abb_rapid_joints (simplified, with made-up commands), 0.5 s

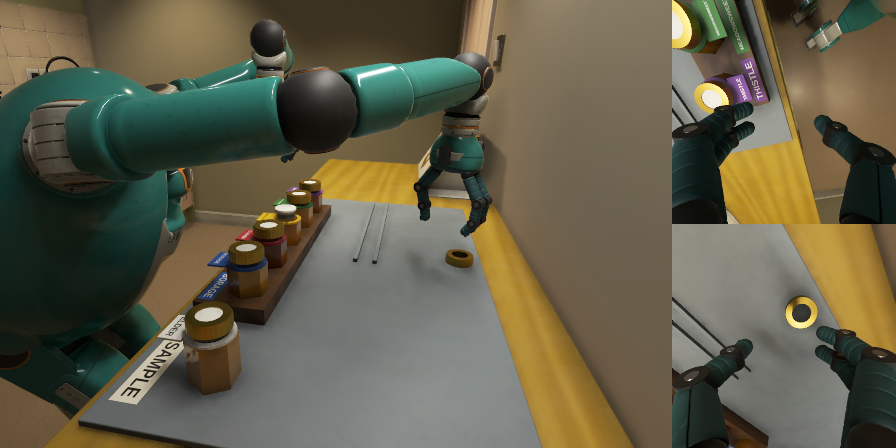R joints 119 54 -76 63 -81 97 -90, 636 -203 90, -1 1 -100, 59 -80 -2, 68, tips 0 -43 146, 12 42 146, -12 42 147. L joints 124 62 -59 127 -63 100 -121, 344 98 152, 0 1 -100, -78 62 0, 65, tips 0 42 145, 12 -40 146, -12 -40 146. Torso joints 377. Base. Camera 323 -823 330, 17 92 -36, 98 -17 2
T_ROB_R: MoveAbsJ [119.1,54.1,-75.8,63.2,-81.4,96.9,-90.3], v10, fine, tool0;
T_ROB_R: g_MoveTo 67.6;
T_ROB_R: Set_thumb [0.0,-42.8,145.6];
T_ROB_R: Set_index [11.5,41.8,146.1];
T_ROB_R: Set_middle [-11.5,42.1,146.8];
T_ROB_L: MoveAbsJ [124.0,61.8,-58.6,127.4,-63.4,100.0,-120.6], v10, fine, tool0;
T_ROB_L: g_MoveTo 64.6;
T_ROB_L: Set_thumb [0.0,41.6,145.1];
T_ROB_L: Set_index [11.5,-40.3,146.5];
T_ROB_L: Set_middle [-11.5,-40.0,146.1];
Set_torso [376.8];
Set_base [0.0,0.0,0.0];

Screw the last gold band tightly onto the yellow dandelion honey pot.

T_ROB_R: MoveAbsJ [117.3,49.5,-76.5,53.6,-83.9,94.3,-106.0], v80, fine, tool0;
T_ROB_R: g_MoveTo 68.2;
T_ROB_R: Set_thumb [0.0,-43.1,145.6];
T_ROB_R: Set_index [11.5,42.2,146.2];
T_ROB_L: MoveAbsJ [123.9,61.9,-58.6,127.4,-63.4,100.0,-120.7], v10, fine, tool0;
T_ROB_L: g_MoveTo 65.2;
T_ROB_L: Set_thumb [0.0,41.8,145.1];
T_ROB_L: Set_middle [-11.5,-40.3,146.1];
